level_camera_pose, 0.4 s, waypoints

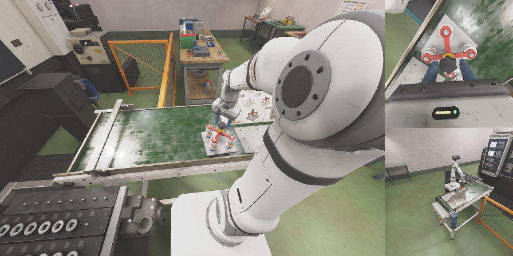R 144 451 427, 0 100 -1, -80 0 59, 49. Base. Head -6 48. Camera 597, 0 74 67, 100 0 0
R536613357500600499420500559049 B500500500 E500500

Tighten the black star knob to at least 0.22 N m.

R536613357500600499420500559009
